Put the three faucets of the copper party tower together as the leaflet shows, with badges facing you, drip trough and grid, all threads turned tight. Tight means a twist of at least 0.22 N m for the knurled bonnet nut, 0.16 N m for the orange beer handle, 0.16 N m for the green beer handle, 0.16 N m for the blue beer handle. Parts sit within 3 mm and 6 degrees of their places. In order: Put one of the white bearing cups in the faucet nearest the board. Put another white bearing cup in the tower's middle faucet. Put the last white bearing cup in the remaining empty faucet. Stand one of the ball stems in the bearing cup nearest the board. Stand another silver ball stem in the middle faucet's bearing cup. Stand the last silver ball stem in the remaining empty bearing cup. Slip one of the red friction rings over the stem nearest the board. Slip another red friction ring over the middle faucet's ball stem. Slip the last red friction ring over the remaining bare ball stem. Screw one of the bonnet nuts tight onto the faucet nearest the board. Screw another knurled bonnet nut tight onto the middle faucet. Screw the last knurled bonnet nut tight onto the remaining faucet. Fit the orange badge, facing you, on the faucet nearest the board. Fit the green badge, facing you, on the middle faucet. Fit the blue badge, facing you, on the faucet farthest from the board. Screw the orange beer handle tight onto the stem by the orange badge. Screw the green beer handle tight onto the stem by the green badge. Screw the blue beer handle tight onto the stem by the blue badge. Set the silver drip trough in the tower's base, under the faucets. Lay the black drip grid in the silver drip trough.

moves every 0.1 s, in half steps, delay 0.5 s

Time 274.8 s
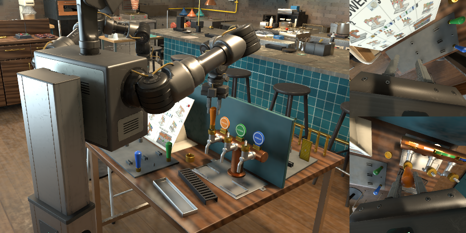C521 R540636606500600500590500456030e554548550 L457632682500600500490500400044e401548659

R497478499
R498458501500498500500
R496444501500490500500
R489446504500480500500e480460498
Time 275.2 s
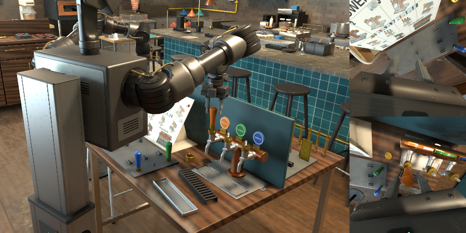C521 R540636606500600500589500455044e554548549 L457632682500600500490500400044e402548659

R475466506500460500500e477466506
R463488510498438501500
R452502514498418501500
R445504518500406500500
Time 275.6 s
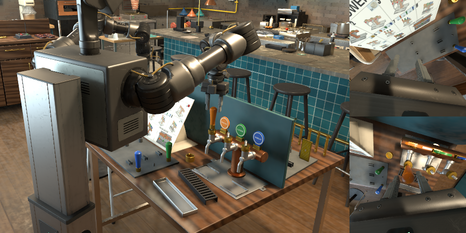C521 R540631606500600500589500455044e554546549 L457632682500600500490500400044e402548659

R441508520500400500500e465484528
R441514518500398500500e461484530
R441520518500400500500
R441526518501400502500
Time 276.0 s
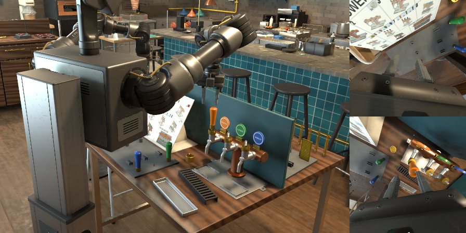C521 R536625607500600500598500479044e550539550 L457632681500600500490500400044e402548658

R441532520501398502500
R442538517501398502500e460504537
R441542518500398500500
R441546518502398499500
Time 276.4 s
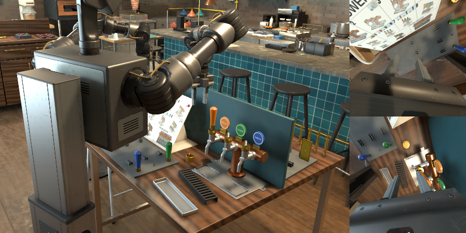C521 R523628612500600500585500553044e543537555 L457632682500600500490500400044e402548659

R441550518502400499500
R442556517501400502500e451522542
R445578518500402500500e453542547
R449600517500410500500e466574549
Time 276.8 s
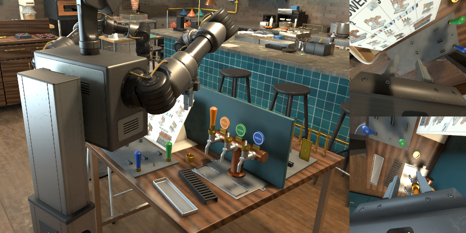C521 R511634615500600499531501595044e535537563 L457632682500600500490500400044e402548659

R460610513500434500500e487596542
R475610506501456502500e500602532
R488590502503478501500e505594521
R496570499
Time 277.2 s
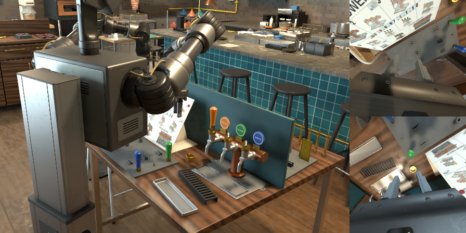C521 R499645619500600499462501592044e526540571 L457632682500600500490500400044e401548659

R500542500502498499500
R500522500
hold
hold
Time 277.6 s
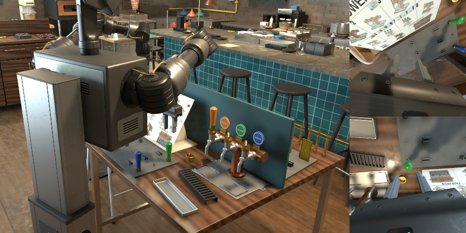C521 R492664621500600499429500570044e521558580 L456632682500600500490500400044e401548659

hold
hold
hold
R500516500
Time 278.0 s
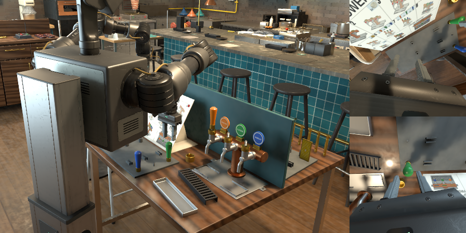C521 R492675621500600500426500567044e521567581 L457632682500600500490500400044e401548659

R500532500e501532504
R497548499e505556503
R500550500
R501546497
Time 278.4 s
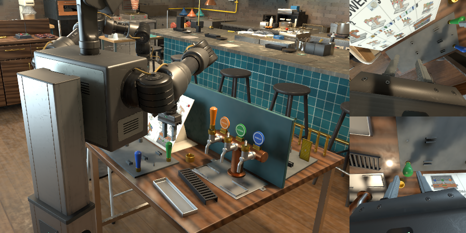C521 R492675621500600500426500567044e521568581 L457632682500600500490500400044e401548659

R500530500
R497516499
hold
hold
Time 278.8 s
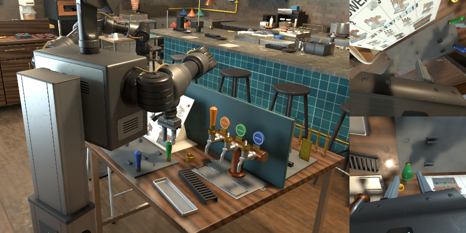C521 R492681621500600500426500567044e522573582 L456632682500600500490500400044e402547659

R502500499500500500477
hold
hold
hold
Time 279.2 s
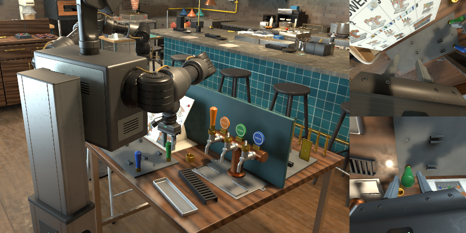C521 R492687621500600500426500567044e521580582 L457632682500600500490500400044e401548659

hold
hold
hold
hold
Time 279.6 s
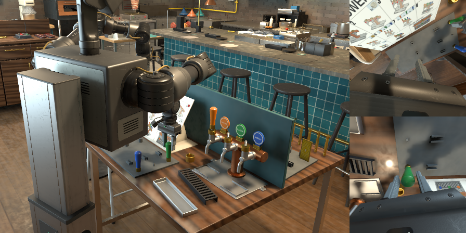C521 R492687621500600500426500567036e521580582 L457632682500600500490500400044e401548659

R500478500
R502452499
R505420496500494500500
R507398489500488500500
R519378481500474500500
R530366471498458501500e530382458
R547364457498438501500e537374441
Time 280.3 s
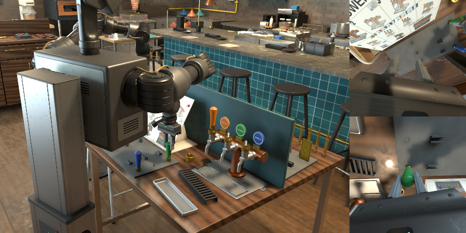C521 R492686621500600500426500567030e522579582 L457632682500600500490500400044e401548659

R557376445498424501500e543380427
R569392435500410500500
R577408428500400500500
R581424427498396501500
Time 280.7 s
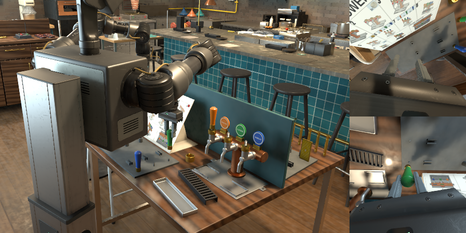C521 R494667620500600501420500561030e526564579 L457632682500600500490500400044e402548659

R586436429498396501500
R590448436498396501500e552462409
R601456443500394500500e561488410
R613466452500394500500e559502417
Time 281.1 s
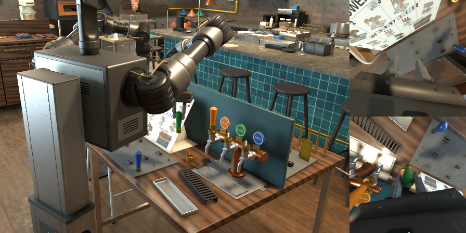C521 R504642610500600500401500515030e534540565 L456632682500600500490500400044e402548659

R620476462500398500500e545504428
R617484471499410498500e539514445
R604494482499424498500e539532459
R573510490499446498500e531534479
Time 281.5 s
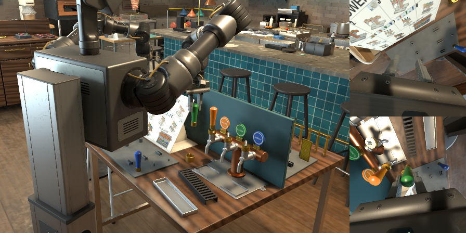C521 R521629596500600500415500447030e545528546 L457632682500600500490500400044e402548659

R543526496499466498500
R518530498
R504524501500494500500
R498514501
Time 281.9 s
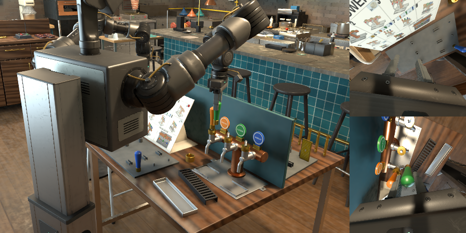C521 R544623587499600500469500405030e555529531 L457632681500600500490500400044e401548659

R500510500500500500500
hold
R500504500
hold
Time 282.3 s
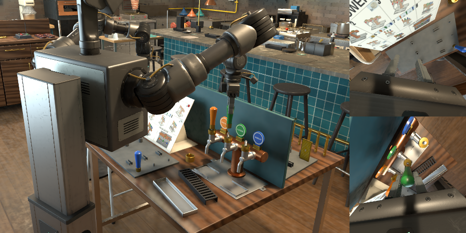C521 R555627586500600500495500400030e560535528 L457632682500600500490500400044e401548659

hold
hold
hold
R487502500499500485500
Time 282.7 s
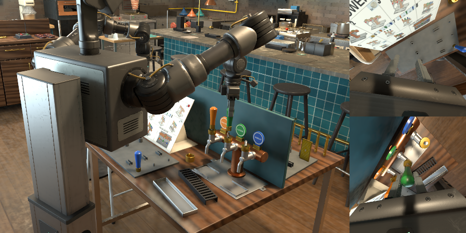C521 R555630586500600500496500400030e560536529 L457632682500600500490500400044e401548659

R477508499499500473500
R475510500499500471500
R482510502499500479500
R494508500500500487500
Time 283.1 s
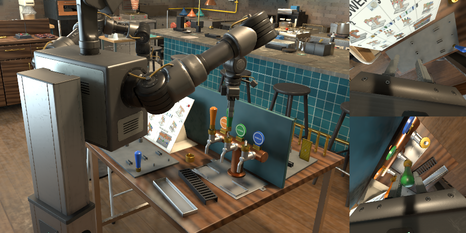C521 R555630586500600500496500400030e560537529 L457632682500600500490500400044e402548659

R504506499
R509502497500500500500
R510502499
R511500501500500513500
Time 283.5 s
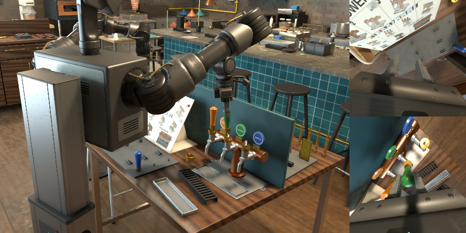C521 R551631586515599499496500400030e557535534 L457632682500600500490500400044e402548659

R515500499501500521500e530524469
R515502499503500527500e536536463
R512504498502500525500e530534471
R506502498501500516500e516518484
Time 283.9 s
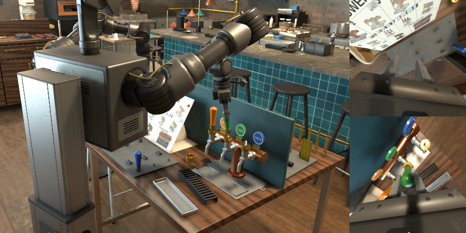C521 R552633586518598499496500400030e556535536 L457632682500600500490500400044e401548659

R500500500
hold
hold
hold
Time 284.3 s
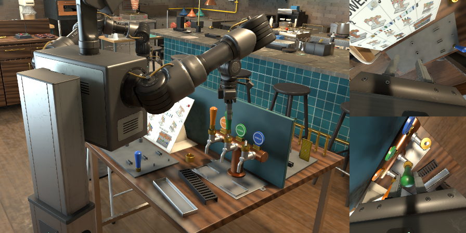C521 R554633586505600500496500400030e561539531 L456632682500600500490500400044e401548659

R500502500
R499506498
R499510498
R498510501
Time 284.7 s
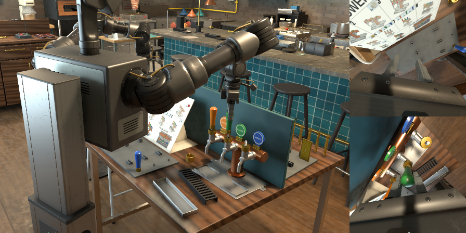C521 R555633586500600500496500400030e563541529 L457632682500600500490500400044e402548659

hold
hold
hold
hold
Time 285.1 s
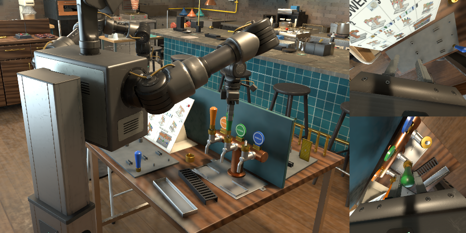C521 R555634586500600500496500400030e563542529 L457632682500600500490500400044e401548659

R500500500498550501500
R500500500498600501500
R500500500498628501500
R500500500498630501500
R500500500498628501500e504514501
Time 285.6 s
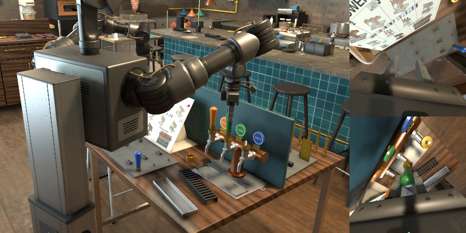C521 R555635586500600500496500400030e563542529 L457632681500600500490500400044e402548659

R500500500498628501500
R500500500498630501500e499500503
R500500500500630500500e499496503
R500500500500630500500
